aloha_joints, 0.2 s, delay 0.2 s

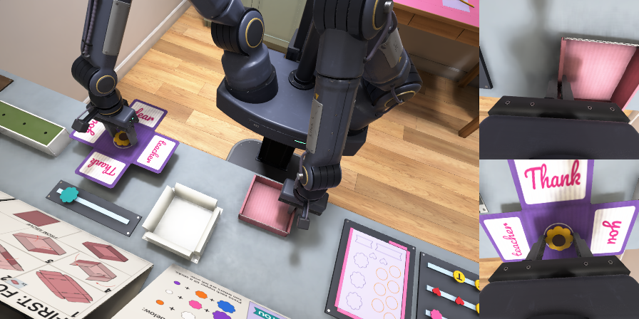R joints 19 26 -17 111 -17 34 -19, 368 -410 80, 0 0 -100, -1 -100 0, 55. L joints -52 62 -46 122 -124 -26 148, 359 107 19, 0 0 -100, 1 -100 0, 6. Torso joints 543. Base. Camera 694 9 745, -50 -12 -86, -36 93 9
[-0.908, 1.082, -0.809, 2.127, -2.157, -0.447, 2.587, 0.05, 0.324, 0.457, -0.291, 1.934, -0.301, 0.593, -0.330, 0.50, 0.543, 0.000, 0.000, 0.000]

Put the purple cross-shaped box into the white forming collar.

[-0.905, 1.085, -0.806, 2.126, -2.155, -0.446, 2.586, 0.00, 0.138, 0.477, -0.295, 1.930, -0.322, 0.641, -0.130, 0.44, 0.543, 0.000, 0.000, 0.000]
